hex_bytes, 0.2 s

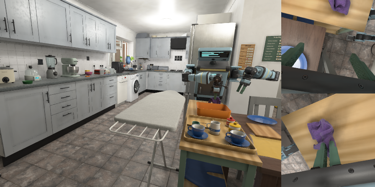R 749 323 1430, 11 97 23, -41 25 -88, 7. L 947 243 1376, -28 96 9, 35 1 94, 110. Base. Camera 1207, 1 20 98, 100 -3 0

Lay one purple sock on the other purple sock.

8009558B98A880E7FEF4380080080080080080000E800800800
